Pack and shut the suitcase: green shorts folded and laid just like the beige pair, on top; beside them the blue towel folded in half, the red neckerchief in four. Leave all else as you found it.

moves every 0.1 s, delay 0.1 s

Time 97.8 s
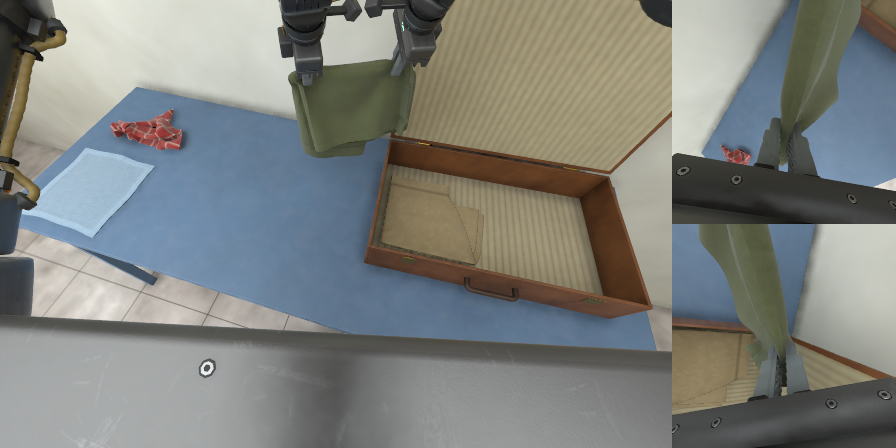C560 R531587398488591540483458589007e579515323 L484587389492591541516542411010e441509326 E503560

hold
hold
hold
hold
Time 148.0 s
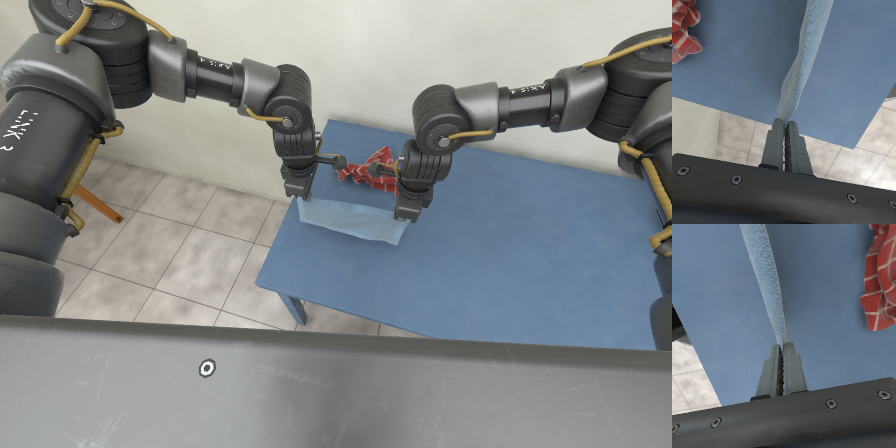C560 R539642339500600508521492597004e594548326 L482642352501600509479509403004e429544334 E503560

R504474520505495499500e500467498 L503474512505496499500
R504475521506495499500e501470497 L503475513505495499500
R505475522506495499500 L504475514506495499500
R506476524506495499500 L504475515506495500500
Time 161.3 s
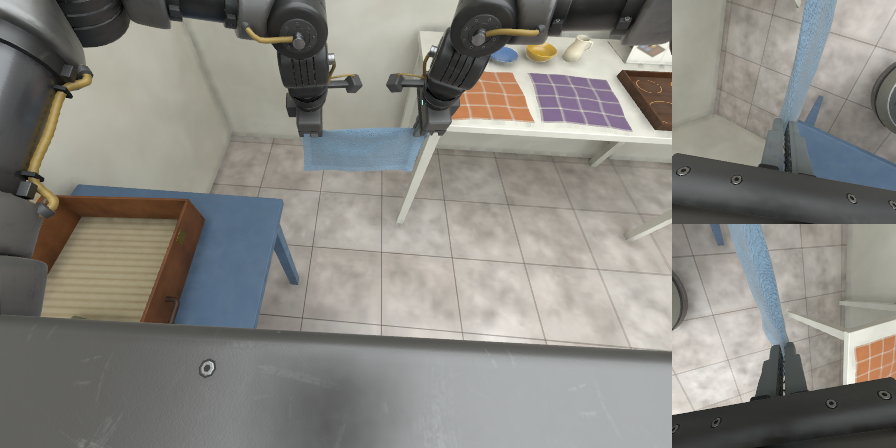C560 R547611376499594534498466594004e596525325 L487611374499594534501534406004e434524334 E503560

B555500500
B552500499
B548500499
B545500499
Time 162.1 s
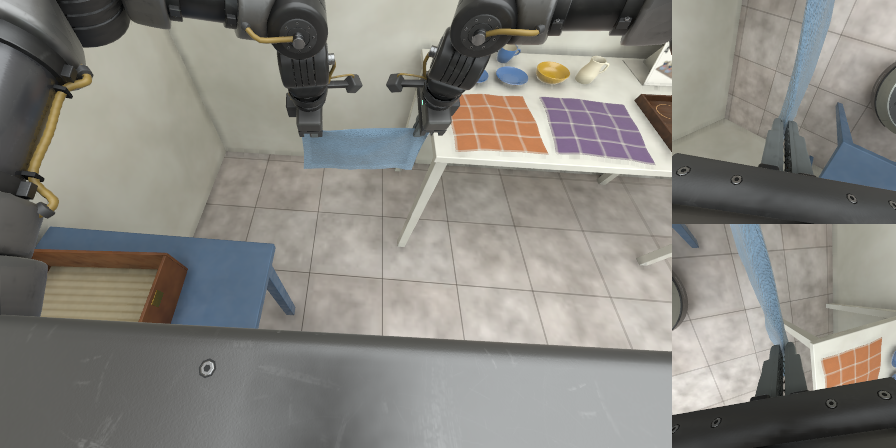C560 R547611376499594534498466594004e596525322 L487610374499594534501534406004e434524332 E503560

B529500500
B525500500
B521500499
B518500500
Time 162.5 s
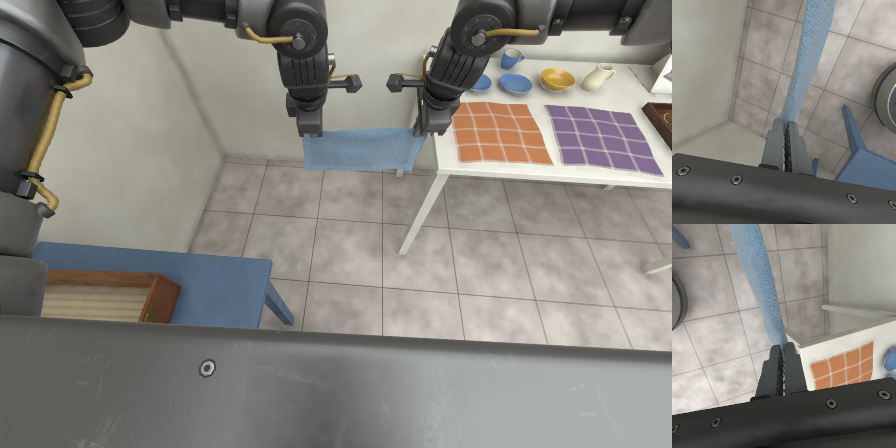C560 R547611376499594534498466594004e596525321 L487611374499594534501534406004e434524331 E503560

B514500500
B510500500
B506500500
hold
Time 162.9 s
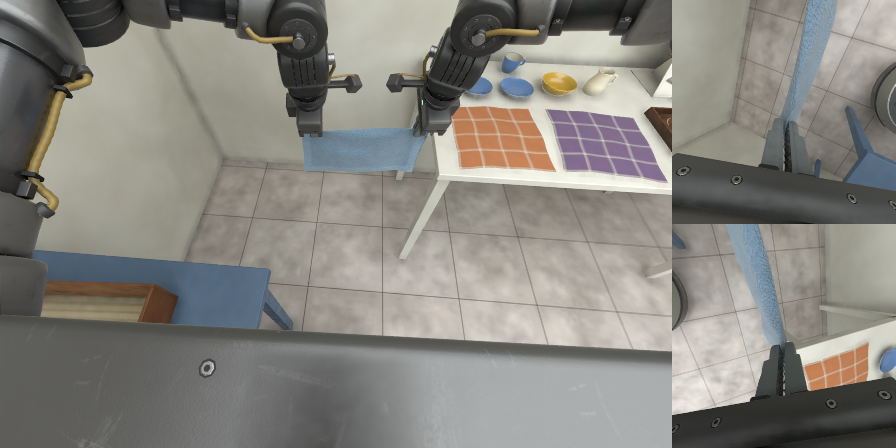C560 R547611376499594534498466594004e596525322 L487611374499594534501534406004e434524332 E503560

B501500504
B500500510
B500500518
B500500526
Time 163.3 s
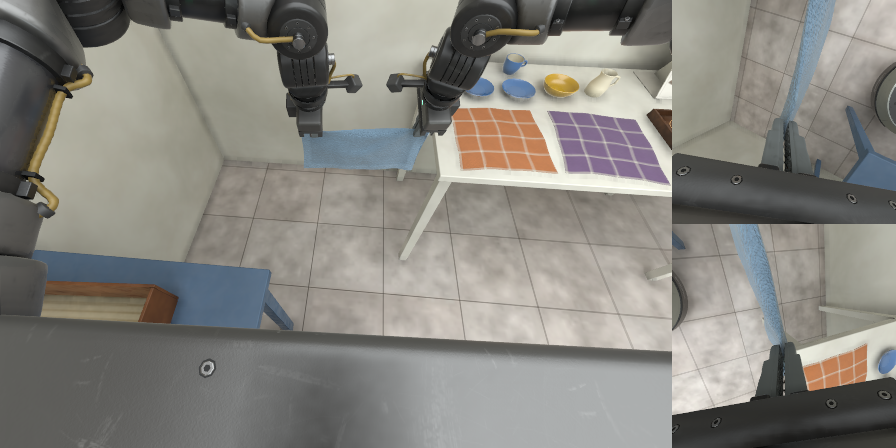C560 R547611376499594534498466594004e596525323 L487610374499594534501534406004e434524332 E503560

R498500501 B500500533
L498500500 B500500540
B500500547
R499499499 L498499499 B500500553
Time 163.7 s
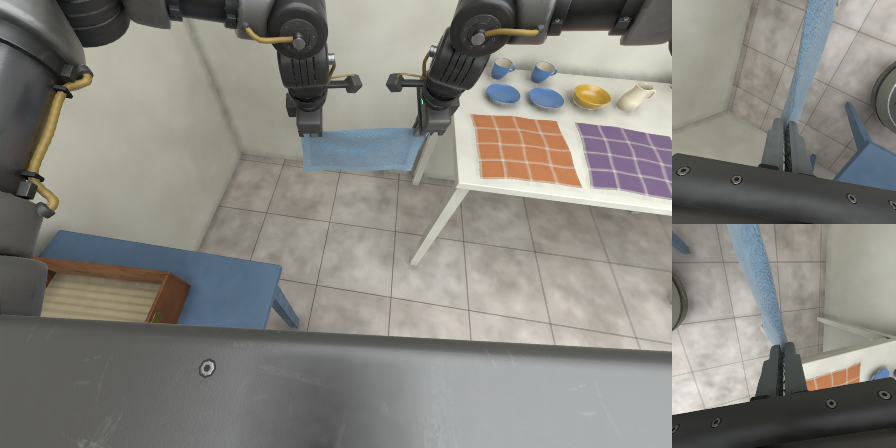C560 R547611376499594534498466594004e594525324 L487610374499594534501534406004e432524330 E503560

B500500559
R498500500 L498500500500499500500 B500500565
B500500569
R499500500500499500500 B500500574
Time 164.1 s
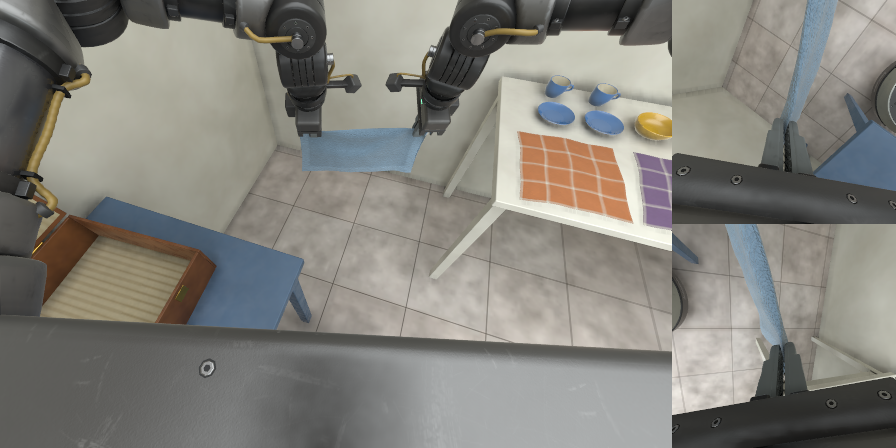C560 R546611376499594534498466594004e595525322 L487610374499594534501534406004e433524332 E503560

B500500577
R500499499 B500500582
B500500584
B500500586
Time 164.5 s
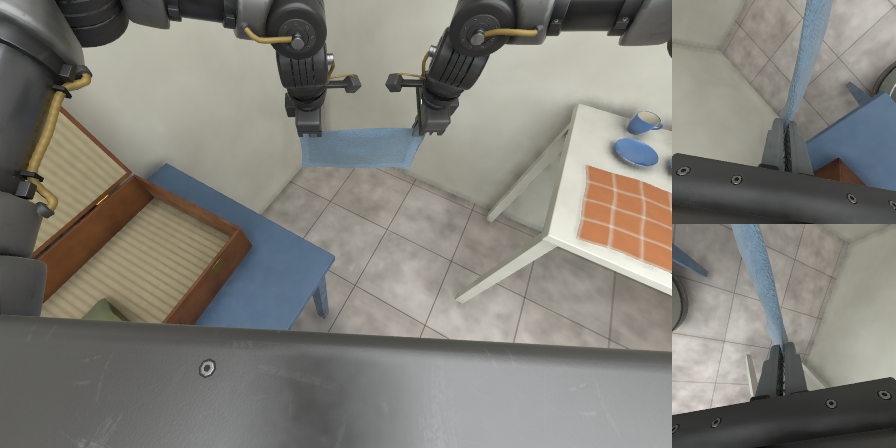C560 R546611376499594534498466594004e592525325 L486610374499594534502534406004e430524330 E503560

L499499499 B500500589
B500500590
R499499499 B500500590
B500500588
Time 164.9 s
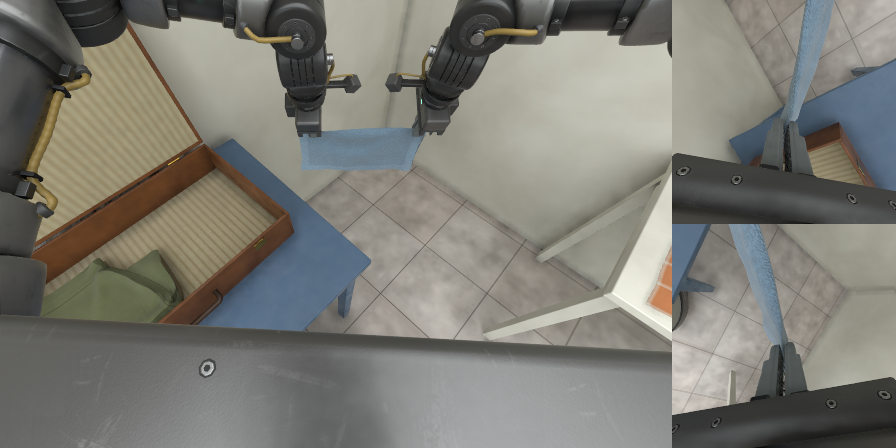C560 R546611376499594534498466594004e595525322 L486610374499594534502534406004e433524331 E503560

B500500587
B500500587
B500500585
B500500581
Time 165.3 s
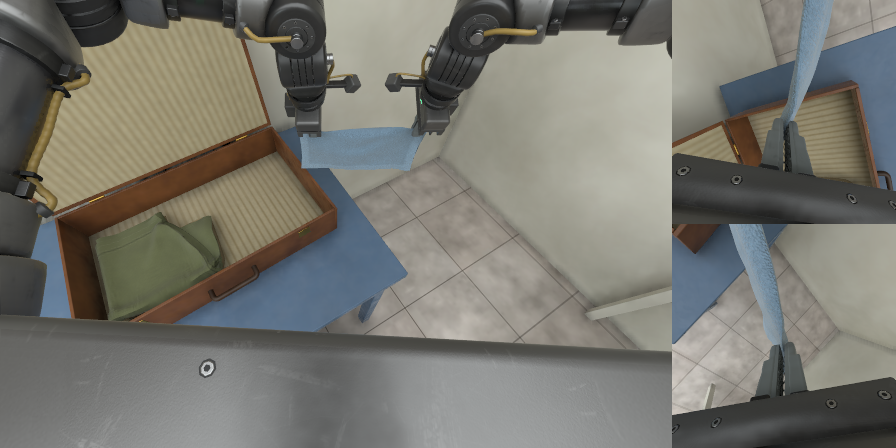C560 R546611376499594534498466594004e592525325 L486610374499594534502534406004e430524330 E503560

B500500577
B500500574
B500500568
R502500499 B500500563
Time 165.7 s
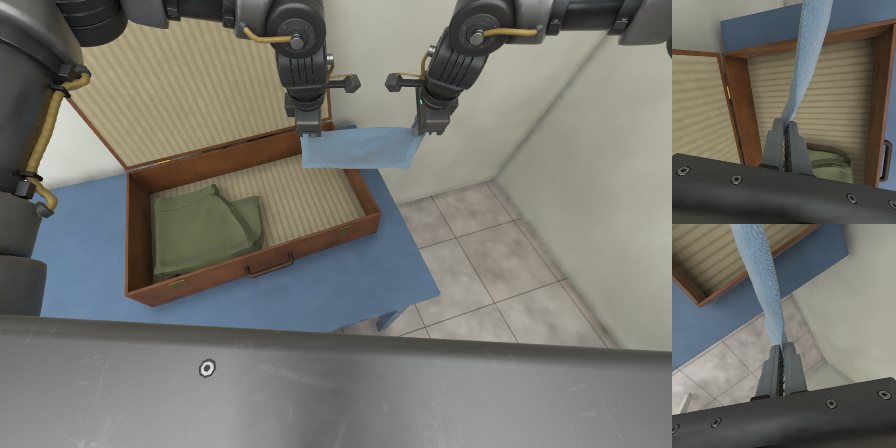C560 R546611376499594534498466594004e596525322 L487610374499594534502534406004e434524332 E503560

L501500500 B500500558
B500500552
B500500546
L501499499 B500500538
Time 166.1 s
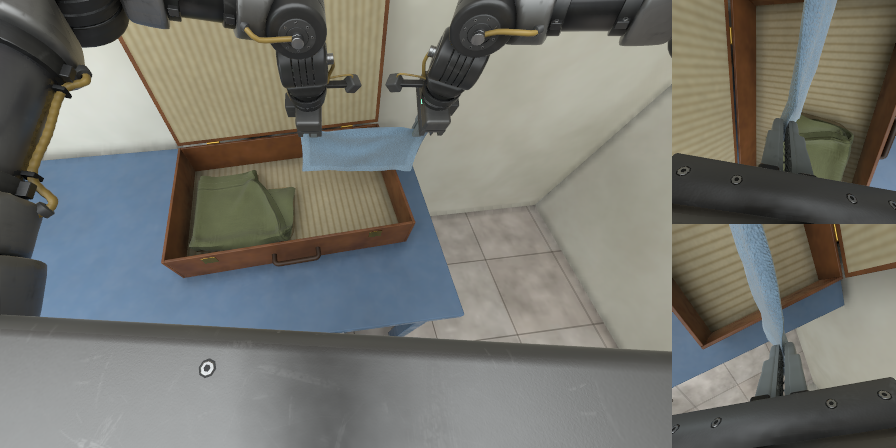C560 R547611376499594534498466594004e594525324 L487610374499594534502534406004e432524331 E503560

B500500531
R502499499 B500500524
B500500517
L502500500 B500500509
